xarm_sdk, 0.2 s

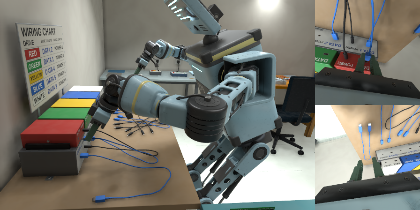R 454 -386 1012, 51 0 -86, -1 100 0, 28. L 613 285 933, 50 0 -87, 1 100 0, 16. Base. Camera 458 948 1288, -11 -93 -34, -99 10 5
right.set_servo_cartesian([454.2, -386.2, 1011.5, 180.0, 30.4, -179.6])
right.set_gripper_position(218)
left.set_servo_cartesian([612.9, 285.3, 932.6, 179.7, 30.1, 179.2])
left.set_gripper_position(122)
base.move(0.0, 0.0, 0.0)

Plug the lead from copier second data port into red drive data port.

left.set_servo_cartesian([615.9, 285.3, 932.6, 179.7, 30.0, 179.0])
left.set_gripper_position(0)
